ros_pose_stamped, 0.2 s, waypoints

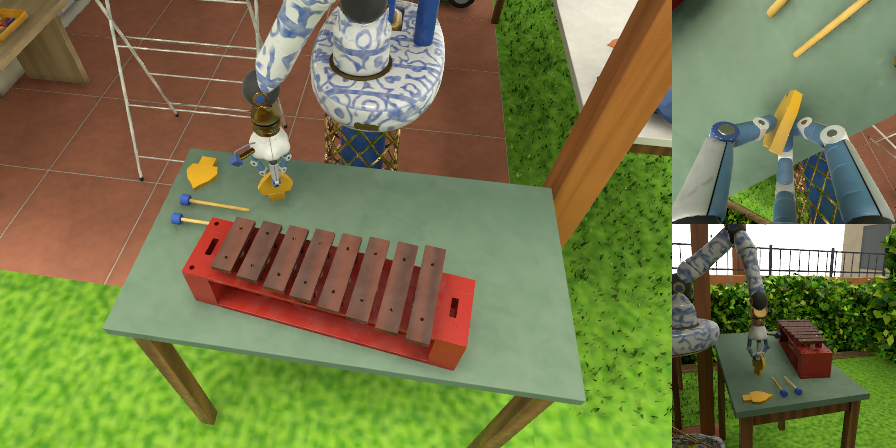R 374 -162 80, 0 0 -100, -92 -39 0, 7, tips 0 -17 146, 7 6 144, -6 5 144. Base. Camera 1114 102 901, -60 -9 -79, -16 99 0
pose: {position: {x: 0.3736, y: -0.1615, z: 0.0797}, orientation: {x: 0.833, y: -0.553, z: -0.001, w: 0.000}}
gripper: {position: 0.0067}
thumb: {thumb_x: 0.0000, thumb_y: -0.0175, thumb_z: 0.1461}
index: {index_x: 0.0067, index_y: 0.0056, index_z: 0.1436}
middle: {middle_x: -0.0056, middle_y: 0.0055, middle_z: 0.1445}
base: {forward: 0.0000, left: 0.0000, turn_left: 0.000}

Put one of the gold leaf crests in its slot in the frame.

pose: {position: {x: 0.3735, y: -0.1616, z: 0.0798}, orientation: {x: 0.833, y: -0.553, z: -0.001, w: 0.000}}
gripper: {position: 0.0001}
thumb: {thumb_x: 0.0000, thumb_y: -0.0050, thumb_z: 0.1405}
index: {index_x: -0.0023, index_y: -0.0014, index_z: 0.1366}
middle: {middle_x: 0.0053, middle_y: -0.0036, middle_z: 0.1364}
